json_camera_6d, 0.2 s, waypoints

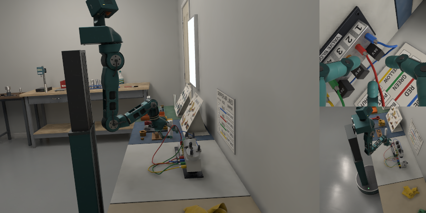R 84 163 1715, 76 51 41, 54 -84 4, 45, tips 0 -31 152, 27 16 152, -27 15 153. Base. Camera 646, -6 -98 -20
{"arm": {"position": [0.084, 0.163, 1.715], "rotation": [-0.364, -0.194, 0.911, 0.543, -0.839, 0.038], "gripper": 0.045, "thumb": [0.000, -0.031, 0.152], "index": [0.027, 0.016, 0.152], "middle": [-0.027, 0.015, 0.153]}, "base": [0.000, 0.000, 0.000]}

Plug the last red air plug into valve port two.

{"arm": {"position": [0.090, 0.115, 1.724], "rotation": [-0.400, -0.200, 0.894, 0.447, -0.894, 0.000], "gripper": 0.046, "thumb": [0.000, -0.031, 0.152], "index": [0.028, 0.016, 0.153], "middle": [-0.028, 0.016, 0.153]}, "base": [0.000, 0.000, 0.000]}
